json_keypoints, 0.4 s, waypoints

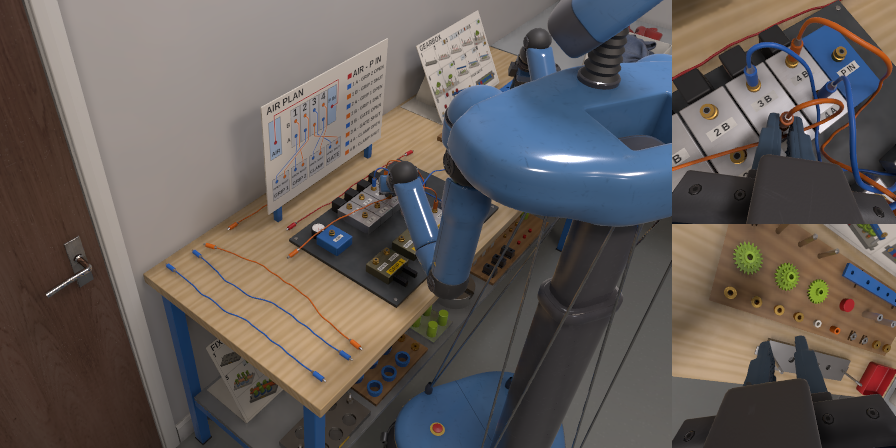R 694 -330 240, 34 -9 -94, 84 -42 34, 24. L 524 172 78, 62 -16 -77, -25 -97 0, 11. Base. Camera -837 858 1279, 70 -26 -66, -34 -94 2
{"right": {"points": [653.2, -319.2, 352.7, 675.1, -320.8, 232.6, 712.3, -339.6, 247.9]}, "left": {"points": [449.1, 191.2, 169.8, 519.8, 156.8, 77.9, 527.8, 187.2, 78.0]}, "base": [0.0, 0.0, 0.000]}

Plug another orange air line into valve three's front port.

{"right": {"points": [653.7, -318.8, 352.2, 675.5, -320.3, 232.1, 712.8, -339.2, 247.3]}, "left": {"points": [452.1, 194.0, 153.5, 521.8, 164.1, 60.0, 527.2, 183.7, 59.9]}, "base": [-0.3, 0.2, 0.000]}
